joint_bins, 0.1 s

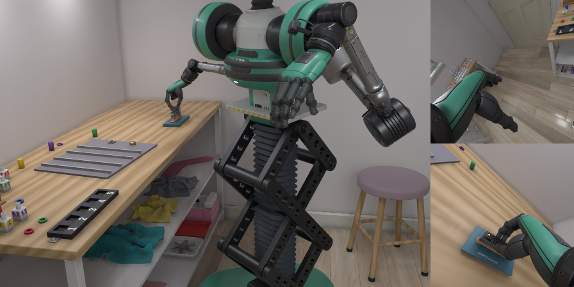R joints -47 19 90 71 79 -60 -46, -117 -751 81, 2 -3 -100, 63 -77 4, 9, tips 15 35 124, 24 59 125, 7 59 125, -10 43 56, -22 42 51. L joints -4 44 50 138 65 -109 9, 321 404 333, 0 0 -100, -100 0 0, 96, tips 15 12 123, 21 -106 124, 4 -106 125, -13 -107 122, -28 -104 102. Torso joints 298. Base. Camera 1012 1027 576, -58 -75 -31, -79 62 -4

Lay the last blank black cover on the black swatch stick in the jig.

128 128 128 128 128 128 128 0 128 128 128 128 128 128 128 128 128 128 128 128 128 128 128 128 128 128 128 128 128 128 255 128 128 128 128 128 128 128 128 128 128 128 128 128 128 128 128 128 128 128
